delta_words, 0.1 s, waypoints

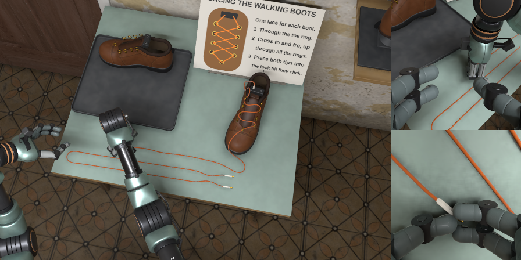R -238 1373 472, 0 100 0, -73 0 -69, 0, tips 0 -8 128, 12 6 130, -12 3 129. L -398 1164 425, 65 59 48, 61 -4 -79, 36, tips 0 27 146, 12 -26 147, -12 -26 146. Base. Camera 2144, 1 93 36, 100 -1 0

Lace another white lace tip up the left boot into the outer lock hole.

R up 40 tipaway 0t500502499i500498499m500500500 L right 0 tipaway 1t500500500i500500500m500500500 B500500501
